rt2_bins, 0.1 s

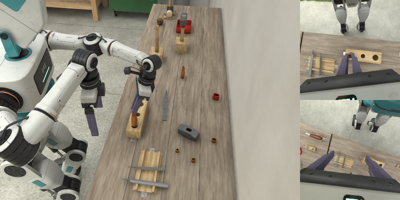R 380 -220 1087, 0 0 -100, 0 100 0, 128. L 509 -40 945, -31 -3 -95, -8 100 0, 14. Base. Camera 558 -888 1813, 2 72 -69, 100 -3 0

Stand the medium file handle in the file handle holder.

0 128 128 128 128 128 128 0 128 128 126 128 128 128 254 128 128 128
